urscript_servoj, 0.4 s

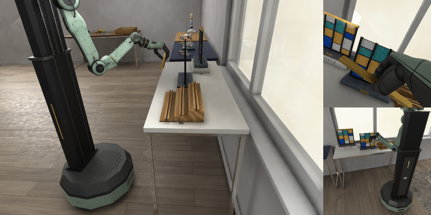R joints -52 8 113 -30 -67 48, 518 418 1015, 33 32 -89, 93 7 37, 15, tips 20 35 149, 27 69 150, 5 69 150, -16 68 145. Torso joints 709. Base. Camera 874 -1091 1381, -23 86 -46, 97 23 -5
servoj([-0.9025, 0.1376, 1.9726, -0.5273, -1.1756, 0.8348])
rq_move(221)
set_thumb([0.020, 0.035, 0.149])
set_index([0.027, 0.069, 0.150])
set_middle([0.005, 0.069, 0.150])
set_ring([-0.016, 0.068, 0.145])
set_torso([0.709])
set_base([0.000, 0.000, 0.0000])

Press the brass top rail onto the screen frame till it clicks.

servoj([-0.8393, 0.3604, 1.9471, -0.4460, -1.3619, 0.6306])
rq_move(253)
set_thumb([0.019, 0.052, 0.145])
set_index([0.027, 0.060, 0.147])
set_middle([0.005, 0.063, 0.148])
set_ring([-0.016, 0.066, 0.145])
set_base([0.000, 0.000, 0.0002])
